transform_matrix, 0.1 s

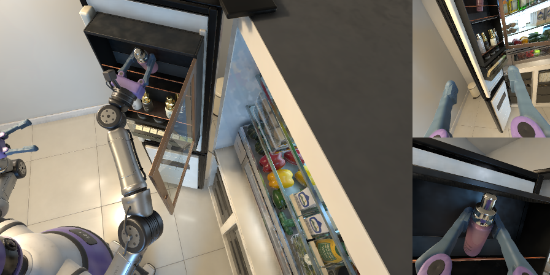R 710 -39 336, 95 10 28, 13 -99 -7, 33. L 371 286 69, 84 -54 -9, -54 -84 -6, 100. Camera 321 -448 862, 42 19 -89, 49 -87 4
right matrix: -0.274 0.126 0.953 0.710 -0.103 -0.990 0.101 -0.039 0.956 -0.070 0.284 0.336; gripper: 0.033
left matrix: 0.043 -0.543 0.838 0.371 -0.097 -0.837 -0.538 0.286 0.994 -0.058 -0.088 0.069; gripper: 0.100

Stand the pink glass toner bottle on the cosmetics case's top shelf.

right matrix: -0.153 0.118 0.981 0.720 -0.069 -0.992 0.109 -0.037 0.986 -0.051 0.160 0.329; gripper: 0.000
left matrix: 0.043 -0.544 0.838 0.371 -0.097 -0.837 -0.538 0.286 0.994 -0.058 -0.088 0.069
